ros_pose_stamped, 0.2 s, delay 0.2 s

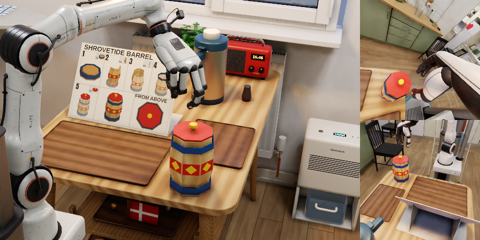R 425 -328 1080, 1 -1 -100, -51 -86 0, 58, tips 21 27 177, 34 106 178, 9 106 178, -14 57 94, -31 55 84. Base. Camera -979 -695 1772, 85 23 -47, 28 -96 4
pose: {position: {x: 0.4250, y: -0.3282, z: 1.0798}, orientation: {x: 0.965, y: -0.264, z: 0.006, w: 0.004}}
gripper: {position: 0.0577}
thumb: {thumb_x: 0.0212, thumb_y: 0.0267, thumb_z: 0.1767}
index: {index_x: 0.0338, index_y: 0.1055, index_z: 0.1781}
middle: {middle_x: 0.0090, middle_y: 0.1058, middle_z: 0.1781}
ring: {ring_x: -0.0138, ring_y: 0.0569, ring_z: 0.0941}
little: {little_x: -0.0306, little_y: 0.0550, little_z: 0.0843}
base: {forward: 0.0000, left: 0.0000, turn_left: 0.000}

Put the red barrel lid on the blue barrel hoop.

pose: {position: {x: 0.4223, y: -0.3266, z: 1.0813}, orientation: {x: 0.965, y: -0.264, z: 0.003, w: 0.002}}
gripper: {position: 0.0581}
thumb: {thumb_x: 0.0213, thumb_y: 0.0268, thumb_z: 0.1767}
index: {index_x: 0.0337, index_y: 0.1050, index_z: 0.1781}
middle: {middle_x: 0.0090, middle_y: 0.1056, middle_z: 0.1780}
ring: {ring_x: -0.0139, ring_y: 0.0570, ring_z: 0.0937}
little: {little_x: -0.0300, little_y: 0.0550, little_z: 0.0840}
